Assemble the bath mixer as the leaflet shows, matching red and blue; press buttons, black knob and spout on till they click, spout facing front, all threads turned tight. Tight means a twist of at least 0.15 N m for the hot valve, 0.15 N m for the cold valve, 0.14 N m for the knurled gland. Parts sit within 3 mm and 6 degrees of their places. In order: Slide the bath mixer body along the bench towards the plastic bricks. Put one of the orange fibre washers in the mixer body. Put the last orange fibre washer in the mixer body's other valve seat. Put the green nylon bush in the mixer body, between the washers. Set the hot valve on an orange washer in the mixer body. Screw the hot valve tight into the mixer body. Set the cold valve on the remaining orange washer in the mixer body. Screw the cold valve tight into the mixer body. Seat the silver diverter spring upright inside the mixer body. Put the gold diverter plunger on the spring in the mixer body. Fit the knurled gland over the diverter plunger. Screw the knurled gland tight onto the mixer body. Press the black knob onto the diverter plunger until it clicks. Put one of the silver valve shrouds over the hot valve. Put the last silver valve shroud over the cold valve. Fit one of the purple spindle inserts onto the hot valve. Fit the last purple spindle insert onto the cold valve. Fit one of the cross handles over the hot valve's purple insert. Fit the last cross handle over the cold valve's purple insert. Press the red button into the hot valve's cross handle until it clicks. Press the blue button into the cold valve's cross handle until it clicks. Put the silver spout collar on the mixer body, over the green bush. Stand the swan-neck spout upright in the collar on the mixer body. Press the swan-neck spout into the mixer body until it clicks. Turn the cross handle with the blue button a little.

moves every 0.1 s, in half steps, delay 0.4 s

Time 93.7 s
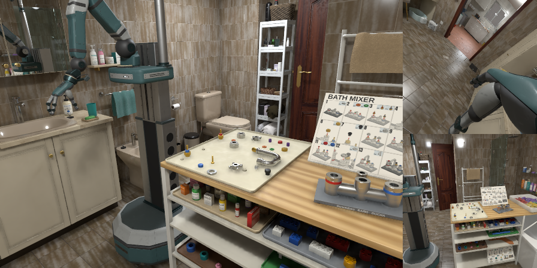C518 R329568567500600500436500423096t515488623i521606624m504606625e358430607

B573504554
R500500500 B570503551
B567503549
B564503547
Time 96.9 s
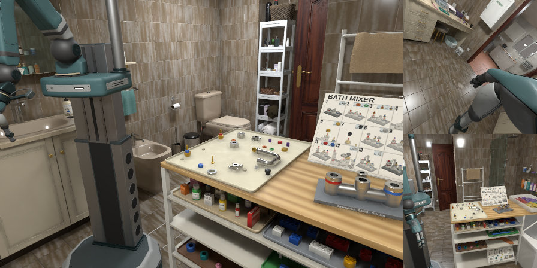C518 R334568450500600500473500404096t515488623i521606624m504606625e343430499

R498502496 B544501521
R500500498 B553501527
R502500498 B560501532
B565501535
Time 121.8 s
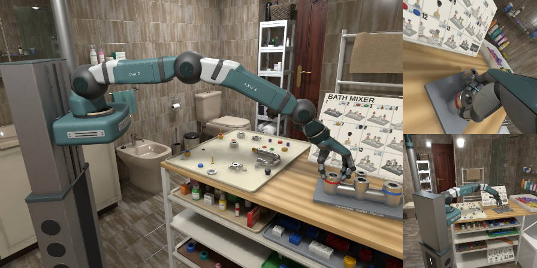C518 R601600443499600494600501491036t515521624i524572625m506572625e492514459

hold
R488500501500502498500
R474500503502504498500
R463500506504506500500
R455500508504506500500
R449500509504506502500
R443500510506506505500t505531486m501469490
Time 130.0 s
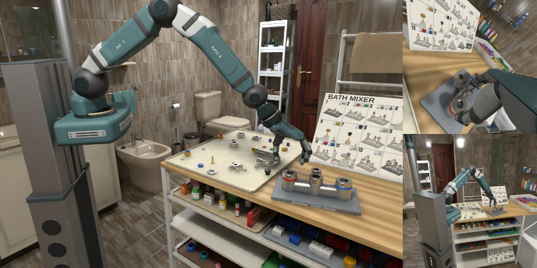C518 R569587450501600506597500475058t515510624i524583625m506584625e477473462

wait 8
R515502495494492499500
R531502489488486499500
R546506482482478498500
R554506479478474498500
R558506480476472498500
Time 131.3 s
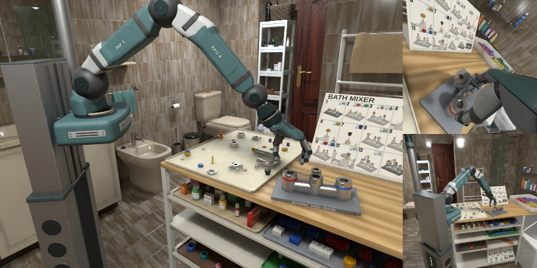C518 R569587450501600506597500475058t515510624i524583625m506584625e477473462

R558506480476472498500
R560506478474472497500
R558508478474472497500
R558508478474472495500
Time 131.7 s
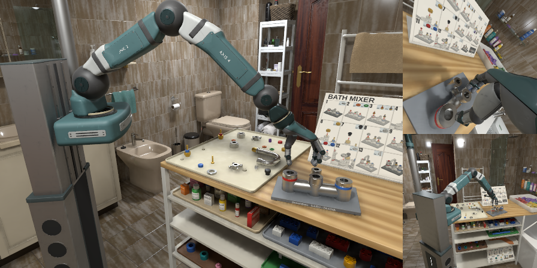C518 R579588446502600492600497492058t515510624i524583625m506584625e481479461

R558508478474472495500
R556506479474474497500
R552506481476476498500
R540506486480482498500
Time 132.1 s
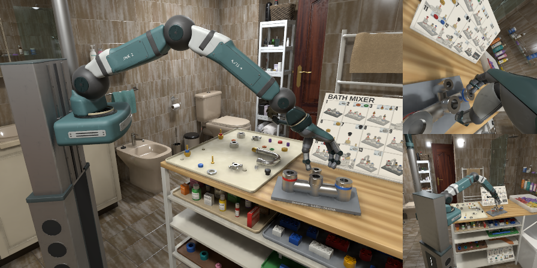C518 R591590441506597476599497513058t515510624i524583625m506584625e486490460

R527504491488488497500
R513500495494494497500
hold
hold
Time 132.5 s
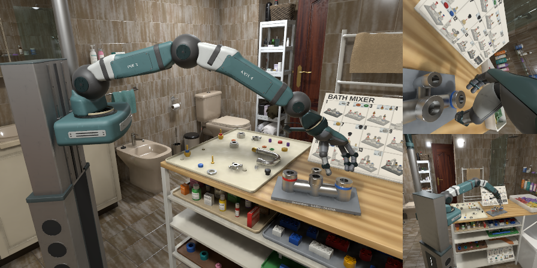C518 R603591436513591461595500531058t515510624i524583625m506584625e490502459

R500500500
hold
hold
R500520500
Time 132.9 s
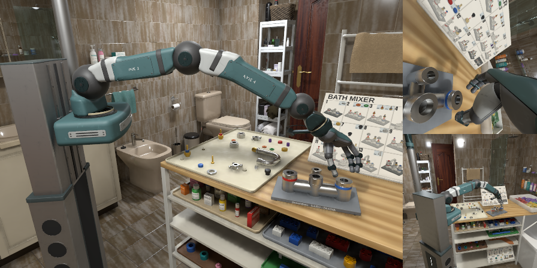C518 R605591435516589458594500535058t515510624i524583625m506584625e492507459

R502540498
R502550498
R502540498
R500522500
hold
R500500500
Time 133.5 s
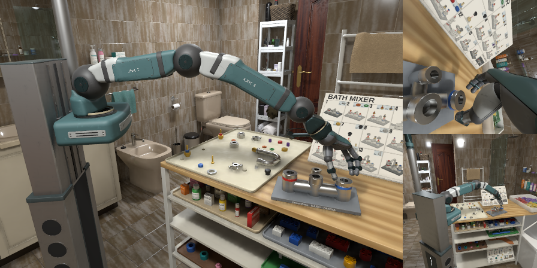C518 R605595435516589458594500535058t515510624i524583625m506584625e492510458

hold
Rt500505500i500495500m500495500
hold
Ri500495500m500495500
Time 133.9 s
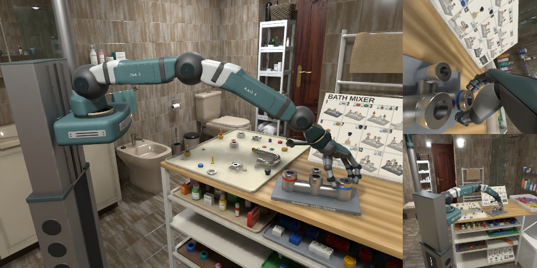C518 R606600435516589458594500535058t515510624i524583625m506584625e493515458

Rt500504500i500495500m500495500
Rt500504500i500495500m500495500
Rt500504500i500495500m500495500
Rt500499500i500495500m500495500
Ri500499500m500495500
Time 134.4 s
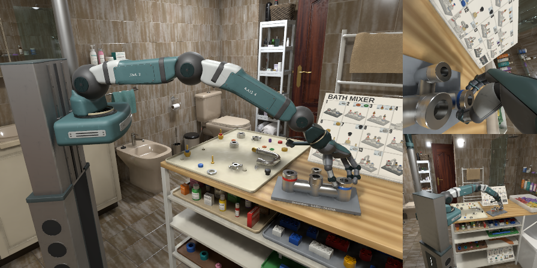C518 R606600435516589458594500535048t515515624i524578626m506578625e493515458

Rm500495500
Rt500508499i500495499m500497499
R498500500t502525495i499487497m500490496
Rt504539488i498480495m499482493
hold
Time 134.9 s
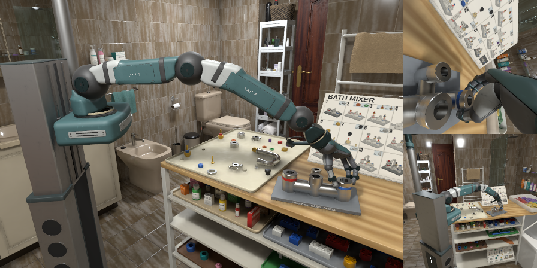C518 R606600435516589458594500535042t515515624i524574626m506571626e493515458

Rt503538487i497478494m499481492
Rm500481492
R500500500t504539486
Rt504540486i498477493m500480492
R498500500t504541485
R491500493500500500500t504542483i497476492m500479491
R481500486500502500500
R472500479t504541484i496475492
R466500475500504502500t503539485i496472492m499476490
R461502468t504537485i496472493m499475491
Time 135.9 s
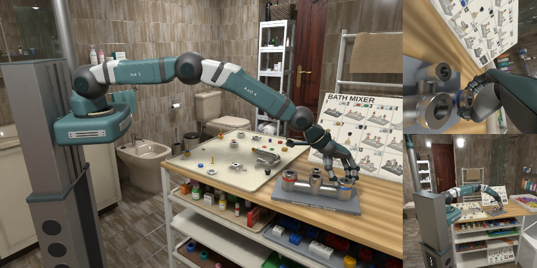C518 R606600435516589458594500535037t515519624i525572625m506570625e493515458

R457502464500506504500
R454502459
R452504459500506504500i496465491m498468488
R452504459
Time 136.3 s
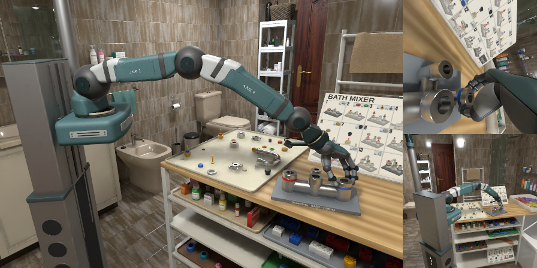C518 R604600434517589457594499534036t516526623i525579626m507577626e492510458

R455504463500506504500
R472504479502502504500
R488504497t498526488
R503504512500496504500
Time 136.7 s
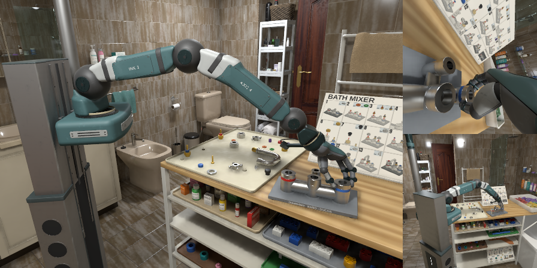C518 R599600430516589457595498531036t520533622i526585626m506582627e491505456

R510504517
R509504515500496502500t498529487i496465492m501471489
R503504514t498532486i497469493m502475490
R501504514
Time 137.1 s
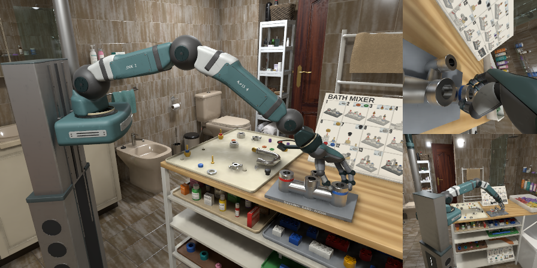C518 R596600426514589457596499529035t522533622i526585626m504581627e490503454

R501504514
hold
hold
Rt498518495i498485498m500488496
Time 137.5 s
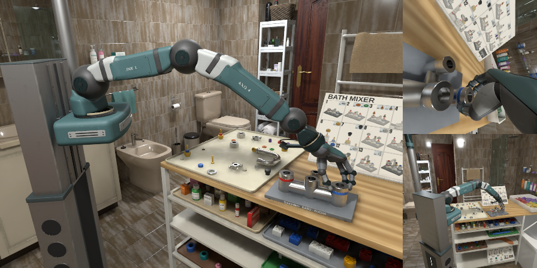C518 R598600427513589457595500530035t522527623i524579626m504575627e490506455

R500504516t500501500i500501500m500500501
Rt500498500i500502500m500502500
R501504514t500496500i500504500m501504500
R501504510t499488500i500509499m501509498
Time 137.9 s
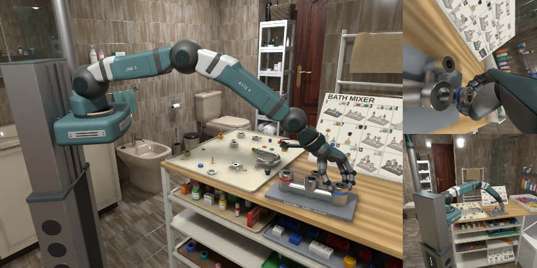C518 R598600427513590457595500530035t523526623i525579626m505575627e490506455

Rt496485501i500505499m501509498
Rt494489501i499500499m501505498
Rt495495501m501500499
hold
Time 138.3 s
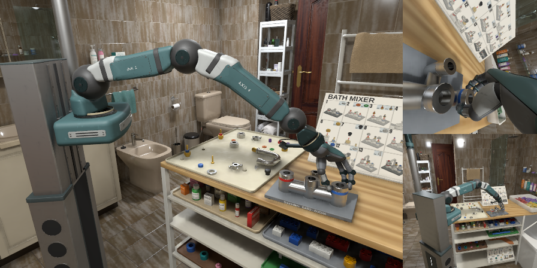C518 R598600428514589457595500531041t522523623i525581626m505578627e491506455

Rt498500500i500499500m500498500
Ri500499500
hold
R500492500
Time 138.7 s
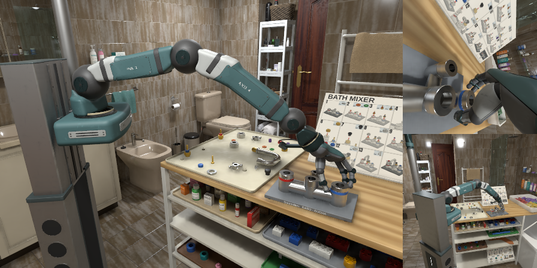C518 R598600429514589457595500531060t517510624i524585625m506585625e491506456

R500482500
R500470500
R500462500
R500466500
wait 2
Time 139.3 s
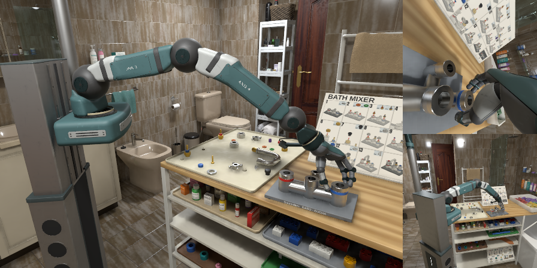C518 R598599429514589457595500531058t515510624i524584625m506583625e490505456

hold
Ri500501500m500499500
Rt500495501i498506501m499490497
Rt500487501i495514501m499470481
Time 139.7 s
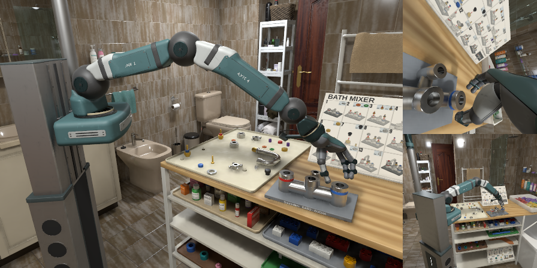C518 R598593429514589457595500531058t515510624i524584625m506583625e489501456

Rt500481500i494519499m499464462
Rt500483498i493515497m500473458
Ri498508498m500490471
Ri498503499m501497488
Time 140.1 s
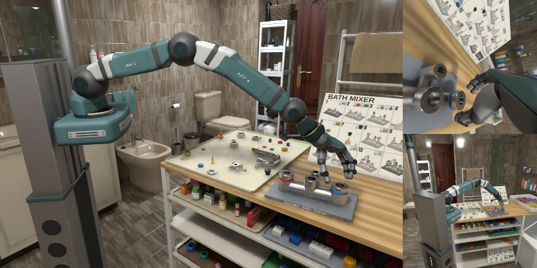C518 R598593429514589457595500531060t515507625i523588626m506577623e489501456

Rm501499494
hold
R495500512502500500500t500511501i499489501
R485500535506502499500
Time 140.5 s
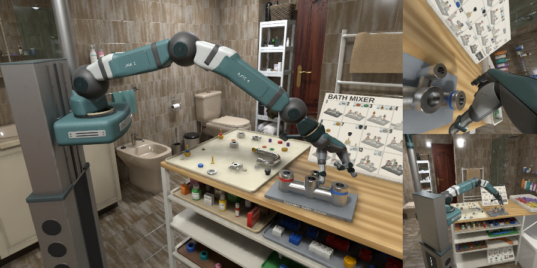C518 R598593429514589457595500531071t515489623i516605624m505544579e489501456

R474498564510502499500t500513501i500487501
R463498585514502499500t500510496i500487490
R458500598516502500500t500511490i500487486
R456500602516502500500t501513483i501489484
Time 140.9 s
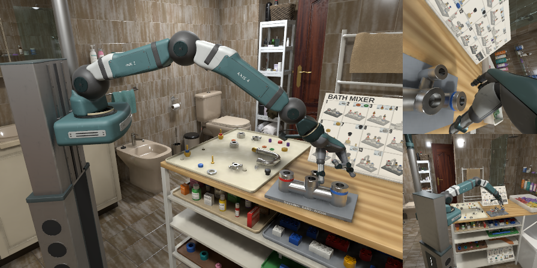C518 R597593430514590458595500531062t515494624i515599625m506543575e489500456

R458500602516502502500i501491490
R458500602518502502500t501511491i501491496
R458500602518502502500t499502499i500499500m500500499
R458500602516502502500t500511497i501492497m500500497
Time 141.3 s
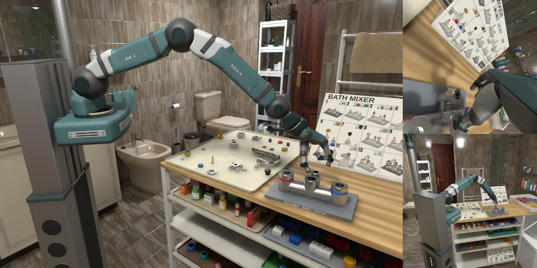C518 R590593449515593467596496529038t515509618i515581614m506543575e487491462

R458500604516500504500t500504499i500498500m500501500
R458504604516500504500m500500501
R458506604516500504500t500498500i500498500m500500501
R458506604516500504500t501507498i502491497m500500498
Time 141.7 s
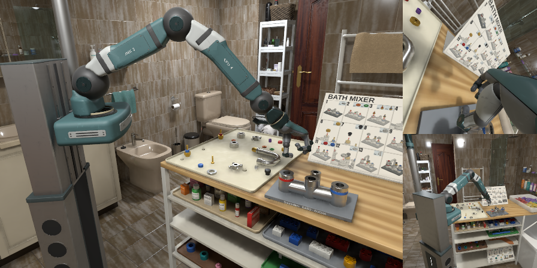C518 R581593470514596477596492527024t516519608i516573608m506543574e484483471

R458508602516500504500t501500500i500501500m499500500
R456512602516500506500m500500501
R458514604516500506500t500497501
R458516604516500506500
